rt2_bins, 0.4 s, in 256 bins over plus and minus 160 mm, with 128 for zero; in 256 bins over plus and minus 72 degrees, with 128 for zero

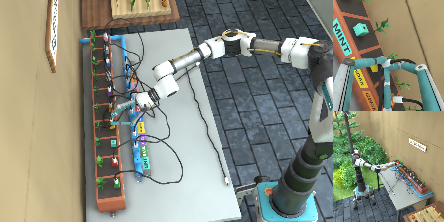R 886 -124 955, 86 31 -40, 49 -71 51, 12, tips 0 -12 198, -9 7 193, -13 4 198. Base. Camera 652 889 2294, -1 -62 -78, -100 1 0

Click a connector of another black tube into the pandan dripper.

0 127 128 124 128 128 128 174 128 132 125 124 125 123 133 125 123 128 128 128
